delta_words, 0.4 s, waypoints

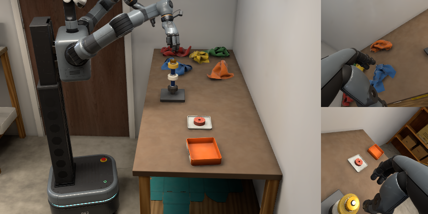R 67 623 1789, 0 100 0, 26 0 -97, 47, tips 17 15 124, 26 78 124, 6 79 124, -13 40 67. L -103 582 2080, 0 100 0, -98 0 -18, 96, tips 17 13 122, 29 -106 123, 6 -107 125, -13 -40 67. Camera 934, 0 48 88, 100 0 0

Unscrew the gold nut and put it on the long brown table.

R right 2 down 15 away 19 cw 16 open 1t500499500i500501500m500501500r500500500 L right 0t500500500r500500501
